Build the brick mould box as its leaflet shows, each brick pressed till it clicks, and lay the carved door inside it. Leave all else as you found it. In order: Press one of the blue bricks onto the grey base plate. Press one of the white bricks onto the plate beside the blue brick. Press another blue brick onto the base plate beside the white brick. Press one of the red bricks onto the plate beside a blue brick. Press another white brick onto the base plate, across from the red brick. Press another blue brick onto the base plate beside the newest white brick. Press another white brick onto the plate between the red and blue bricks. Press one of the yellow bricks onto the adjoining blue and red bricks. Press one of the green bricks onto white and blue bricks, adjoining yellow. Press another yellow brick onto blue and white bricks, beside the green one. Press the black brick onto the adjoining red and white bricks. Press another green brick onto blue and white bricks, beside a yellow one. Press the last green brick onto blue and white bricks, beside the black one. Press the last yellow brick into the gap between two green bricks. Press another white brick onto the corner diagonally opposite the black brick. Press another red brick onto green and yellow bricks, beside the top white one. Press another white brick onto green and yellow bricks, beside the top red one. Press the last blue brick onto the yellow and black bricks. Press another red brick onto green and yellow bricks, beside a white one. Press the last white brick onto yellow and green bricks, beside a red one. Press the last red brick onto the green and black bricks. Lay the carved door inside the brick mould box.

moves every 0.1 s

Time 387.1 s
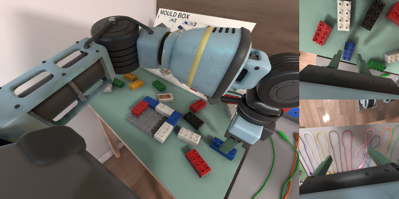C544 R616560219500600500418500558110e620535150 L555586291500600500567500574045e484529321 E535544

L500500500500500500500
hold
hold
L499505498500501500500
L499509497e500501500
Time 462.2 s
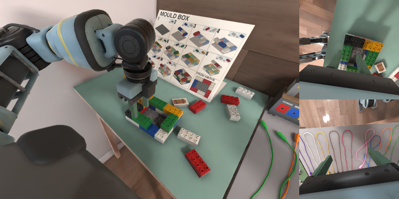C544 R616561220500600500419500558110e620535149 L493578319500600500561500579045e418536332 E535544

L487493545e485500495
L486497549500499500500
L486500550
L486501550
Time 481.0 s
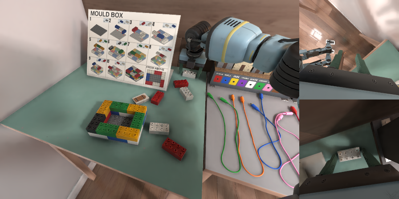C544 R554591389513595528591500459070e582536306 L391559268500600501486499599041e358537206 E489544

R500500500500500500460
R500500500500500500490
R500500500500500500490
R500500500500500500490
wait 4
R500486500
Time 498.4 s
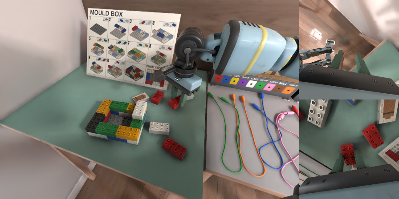C544 R528587334500600500442500582031e597533301 L391558267500600501486499599041e358537206 E489544

R493472498500508500500
R482474496500513500500
R471475494500516500500
R462480492500518499500
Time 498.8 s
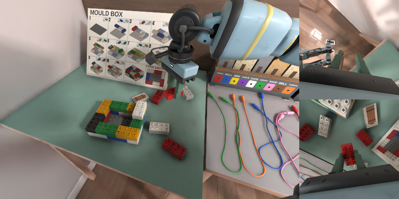C544 R521575333500600500457500590031e590527303 L391558267500600501486499599041e358537206 E489544

R457485490500518500500
R454490490500518500500e461489505
R453494490500519500500e459489503
R454498489500519500500
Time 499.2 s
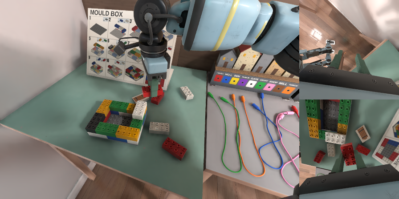C544 R502570329500600500484500599031e573522305 L391558267500600501486499599041e358537206 E489544

R457499490500518500500
R464502492500518500500
R470505493501518500500
R480509496501515501500
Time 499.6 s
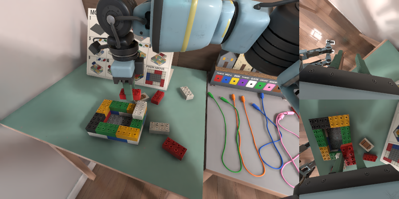C544 R486571326501600500512500599031e558521305 L391558267500600501486499599041e358537206 E489544

R489511498500510501500
R496507499500505500500
hold
R499500500500500500500
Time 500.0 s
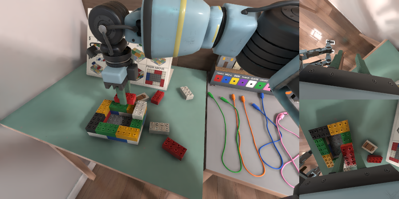C544 R482574325500600500521499598031e555522305 L391558267500600501486499599041e358537206 E489544

hold
hold
hold
R501504500
R501508501
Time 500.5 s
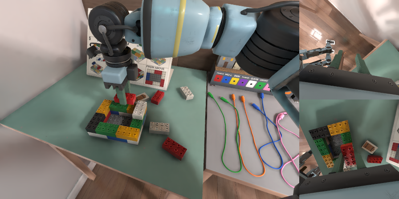C544 R482574325500600500521500598031e555522305 L391558267500600501486499599041e358537206 E489544

R501510501
R501510500
R501509500
R501507500
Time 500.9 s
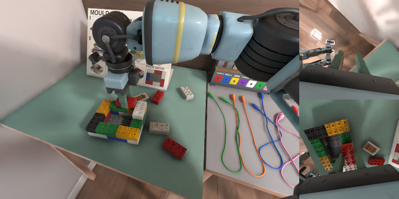C544 R483579326500600500521500598031e556525306 L391558267500600501486499599041e358537206 E489544

hold
R500501500
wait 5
R501501500
R502502500
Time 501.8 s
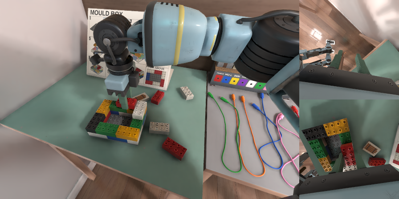C544 R483580326500600500521500598031e556525306 L391558267500600501486499599041e358537206 E489544

R502503500
R501505500
R500511500
R500517500
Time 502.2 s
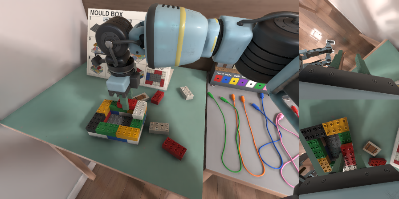C544 R483581326500600501521499598031e557526306 L391558268500600501486499599041e358537206 E489544

R500517500
hold
hold
R500508500
R500502500
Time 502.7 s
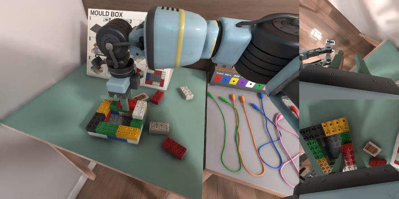C544 R483582326500600501521499598031e557526306 L391559268500600501486499599041e358537206 E489544

R500501500
hold
hold
R500501500499500500514
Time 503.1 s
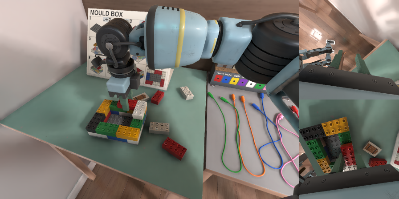C544 R483581326500600501521499598031e557526306 L391558267500600501486499599041e358537206 E489544

hold
hold
hold
R500493499
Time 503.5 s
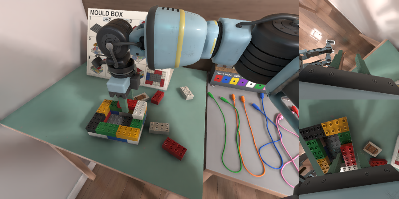C544 R484582325500600500521500598045e557526306 L391558267500600501486499599041e358537206 E489544

R500482500
R504475502500502500500e502483496
R510476504500506500500e508483496
R522481509500512500500e518488498
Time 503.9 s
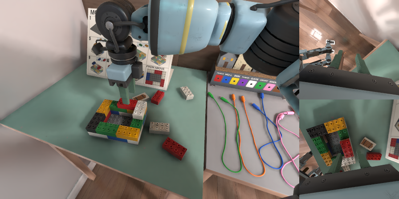C544 R487572327500600500527500596045e558521305 L391558267500600501486499599041e358537206 E489544

R534487514500517499500e529494499
R543493518500520499500e535497499
R547497520500521500500e538499498
R549500520500521500500e540500496
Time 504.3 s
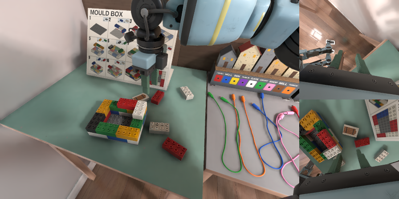C544 R505569334500600500555500584045e573519304 L391558267500600501486499599041e358537206 E489544

R549501520500521500500
R549504520500521499500
R548507520500521499500
R547510519501521499500
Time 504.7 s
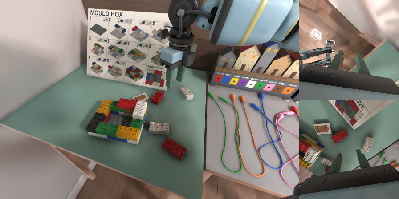C544 R527571342500600500578500562045e588521302 L391559268500600501486499599041e358537206 E489544

R545514518501521499500
R538519515500521500500
R529523512500521500500e517509495
R518524508500518500500e510506497
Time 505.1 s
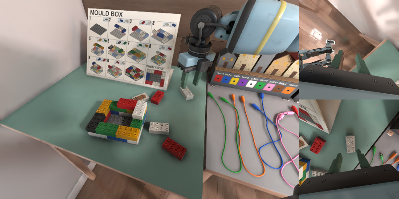C544 R542580348500600500594500535045e599525299 L391558267500600501486499599041e358537205 E489544

R508520504500514499500e503505500
R503514502500509499500e502505500
R501507500
hold
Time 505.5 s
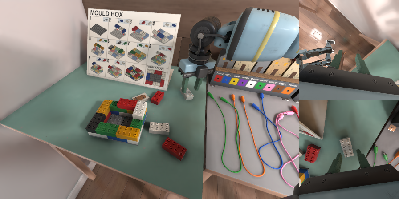C544 R543585349501600500597499524045e600527299 L391559268500600501486499599041e358537206 E489544

hold
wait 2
R499504498
R498509496
R499513497
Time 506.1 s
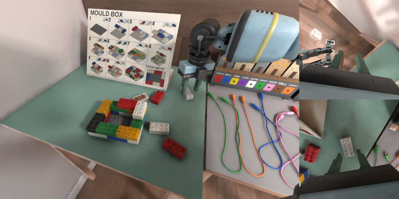C544 R543587348501600500597499524045e600528299 L391559268500600501486499599041e358537206 E489544

R500515499
R500513500
R499509500501500501500
R500505500
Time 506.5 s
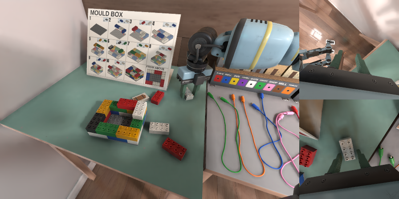C544 R543592347500600500597500525045e601530299 L391559268500600501486499599041e358537205 E489544

R500502500
hold
hold
R500500500500500500460
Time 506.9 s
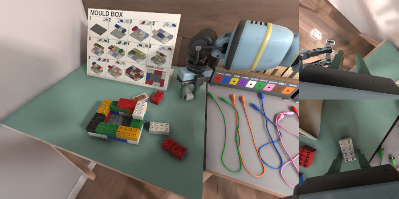C544 R543593347500600501597500524045e601530299 L391559268500600501486499599041e358537206 E489544

R500500500500500500460
R500500500500500500461
hold
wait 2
R500486500
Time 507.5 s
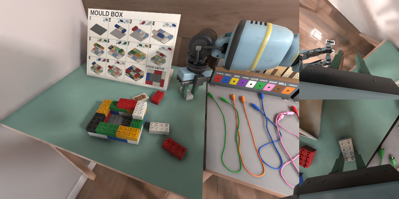C544 R543593347500600501597500524031e601530299 L391559268500600501486499599041e358537206 E489544

R500472500
R496467499500496500500
R489470497499491499500
R476473493499485500500
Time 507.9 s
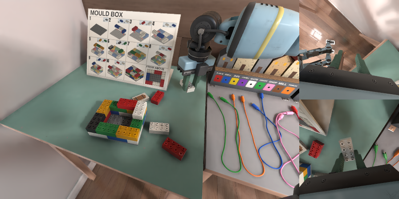C544 R540580347500600500595500531031e599526299 L391559268500600501486499599041e358537206 E489544

R463475490500481500500
R454481487500479500500e468487508
R449487486500479500500e463488508
R448493486500479500500
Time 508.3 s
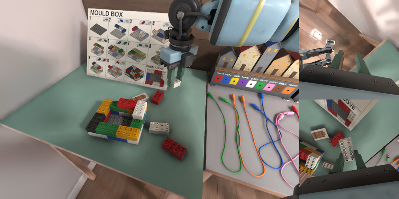C544 R522571342500600500582500557031e586520302 L391558267500600501486499599041e358537206 E489544

R447497485500479501500
R447499485499479501500
R447500485499479500500
R447500485500479500500
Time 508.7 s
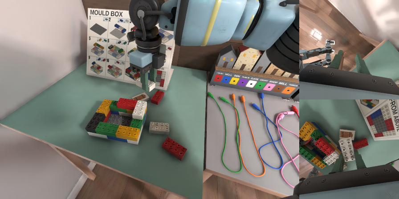C544 R499570336500600500560500580031e567520305 L391558267500600501486499599041e358537206 E489544

R447501485500479501500
R450502486500480501500
R454504487500480501500
R463508489500484501500
